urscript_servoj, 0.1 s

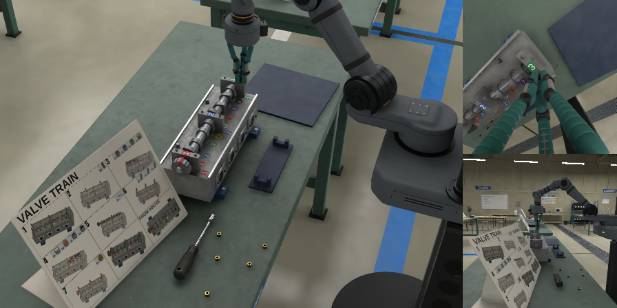R joints 2 19 37 79 -21 75 135, 615 -157 172, 0 0 -100, 6 -100 0, 8. Torso joints 757. Base. Camera 58 1404 1320, 27 -70 -66, -93 -36 1
servoj([0.0339, 0.3300, 0.6527, 1.3843, -0.3647, 1.3050, 2.3515])
rq_move(238)
set_torso([0.757])
set_base([0.000, 0.000, 0.0000])

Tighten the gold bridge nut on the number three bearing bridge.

servoj([0.0338, 0.3319, 0.6496, 1.3900, -0.3632, 1.3013, 2.3480])
rq_move(255)
set_base([0.000, 0.000, -0.0001])
